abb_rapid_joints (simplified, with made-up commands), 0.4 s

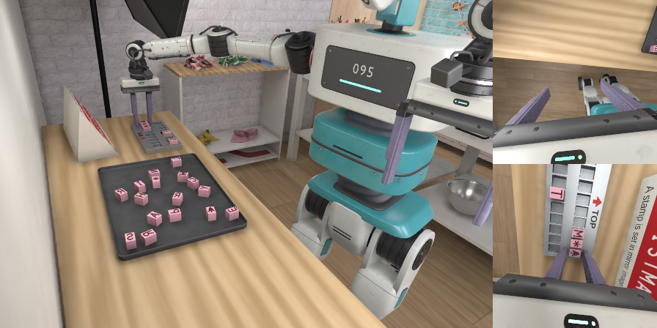R joints 61 84 -75 38 -81 79 -124, 284 -778 34, 0 0 -100, 98 -22 0, 38. L joints 105 63 -71 132 118 -108 77, 290 241 255, 0 0 -100, 4 -100 0, 128. Torso joints 388. Base. Camera 810 375 530, -60 -64 -48, -75 66 6
T_ROB_R: MoveAbsJ [61.4,84.3,-74.8,38.4,-81.2,79.4,-124.3], v10, fine, tool0;
T_ROB_R: g_MoveTo 37.9;
T_ROB_L: MoveAbsJ [104.9,62.9,-70.8,132.3,118.0,-108.5,77.3], v10, fine, tool0;
T_ROB_L: g_MoveTo 128.0;
Set_torso [388.3];
Set_base [0.0,0.0,0.0];

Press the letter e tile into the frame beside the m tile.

T_ROB_R: MoveAbsJ [63.9,85.8,-73.4,40.7,-84.0,82.3,-123.1], v50, fine, tool0;
T_ROB_L: MoveAbsJ [104.9,63.0,-70.8,132.4,118.0,-108.4,77.3], v10, fine, tool0;
